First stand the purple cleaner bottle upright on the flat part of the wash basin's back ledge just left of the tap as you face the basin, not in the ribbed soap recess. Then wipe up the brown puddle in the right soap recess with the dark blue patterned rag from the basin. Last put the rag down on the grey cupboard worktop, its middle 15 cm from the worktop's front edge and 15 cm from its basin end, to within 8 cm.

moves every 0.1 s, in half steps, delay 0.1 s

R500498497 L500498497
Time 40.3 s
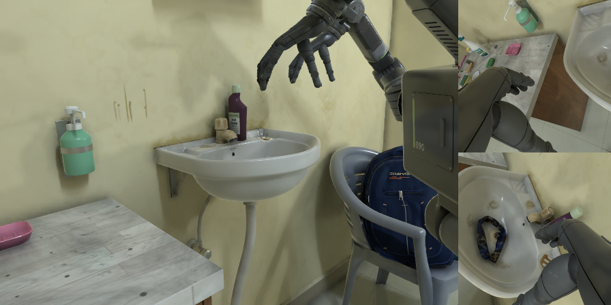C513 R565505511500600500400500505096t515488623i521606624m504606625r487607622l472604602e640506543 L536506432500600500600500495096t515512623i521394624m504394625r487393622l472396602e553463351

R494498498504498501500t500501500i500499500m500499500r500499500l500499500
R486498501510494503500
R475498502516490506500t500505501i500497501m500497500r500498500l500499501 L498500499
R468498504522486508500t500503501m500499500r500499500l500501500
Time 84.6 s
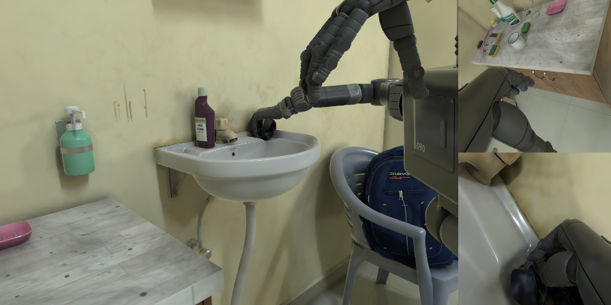C513 R524557555473589537412462529000t505554618i520544622m503563629r487548621l473548609e636520545 L542506341500600500600500495096t515512623i521394624m504394625r487393622l472396602e588501278

R507508470
R515508473
R518508473
R521508476
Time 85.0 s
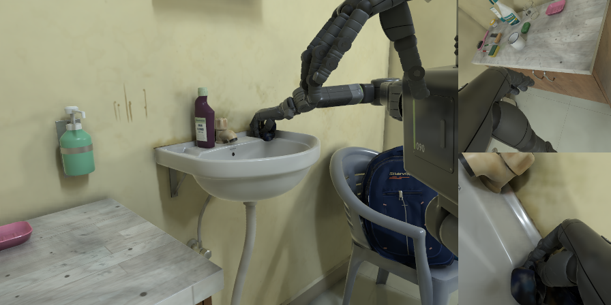C513 R526557549473589537412462529000t505555618i520544622m503563629r487548621l473548609e637519545 L542506341500600500600500495096t515512623i521394624m504394625r487393622l472396602e588501278

R523508485
R524508497
R524508509
R520508520
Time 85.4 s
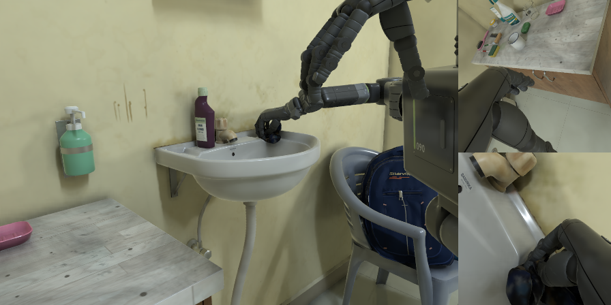C513 R531557548473589536412462528000t505555618i520544622m503563629r487548621l473548609e642519544 L542506341500600500600500495096t515512623i521394624m504394625r487393622l472396602e588501278

R512508529
R503508534
R496508536
R492508535
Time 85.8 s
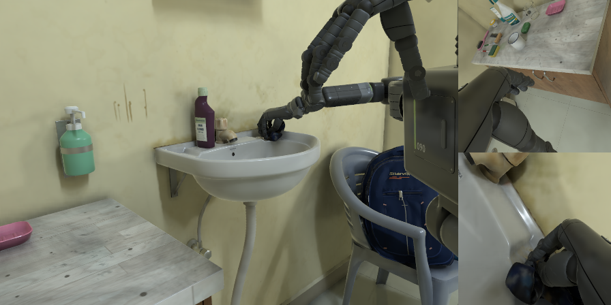C513 R532557553473589536412462528000t505554618i520543622m503563629r487548621l473548609e644519543 L542506341500600500600500495096t515512623i521394624m504394625r487393622l472396602e588501278

R489508535
R489508535
R487508534e492506504
R486508530
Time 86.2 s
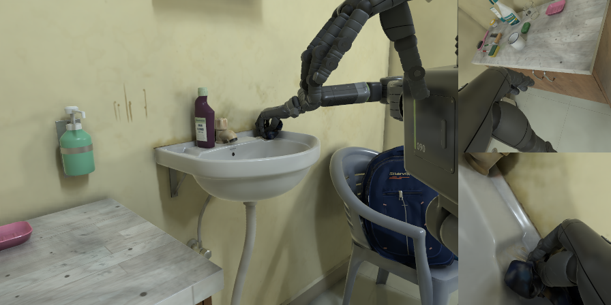C513 R530557559473589536412462528000t505554618i520543622m503563629r487548621l473548609e643519543 L542506341500600500600500495096t515512623i521394624m504394625r487393622l472396602e588501278

R479508519t513519490m502481491
R476508506t513514493i499494497m502482491
R479508503m502483492
Rt513515493
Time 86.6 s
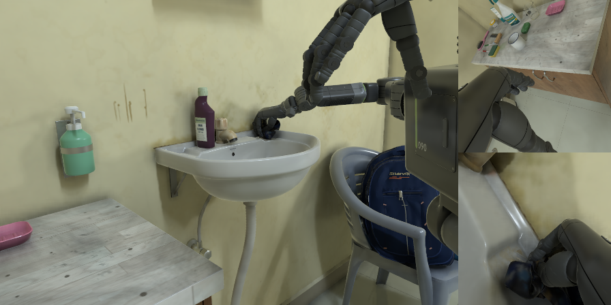C513 R528557560473589537412462529000t505553618i519544622m503562629r487548621l473548609e640519544 L542506341500600500600500495096t515512623i521394624m504394625r487393622l472396602e588501278

R486508507t513517492
R485508506i501493496m501483491
Rt514519491i501492496
Rt514520490m502482491
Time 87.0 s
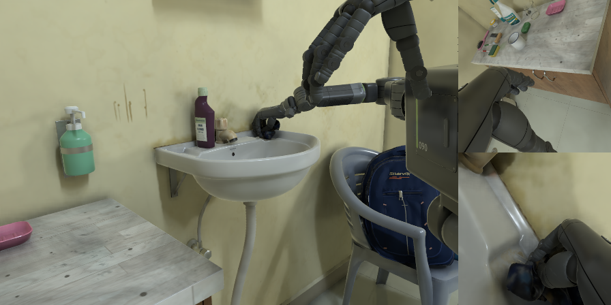C513 R528557560473589537412462529000t504553618i520542621m503561629r487547621l473548609e639519545 L542506341500600500600500495096t515512623i521394624m504394625r487393622l472396602e588501278

R489508509t514521489i499493496
R483508504i501491495
R473508495
R466508487t513520490i499495497
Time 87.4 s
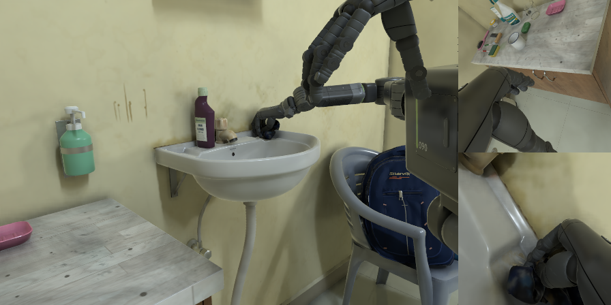C513 R526557559473589537412462529000t506553618i521541620m505561629r487547621l473548609e637519545 L542506341500600500600500495096t515512623i521394624m504394625r487393622l472396602e588500278

R468508486
R477508484t513521489i499493496
R488506480
R502506478
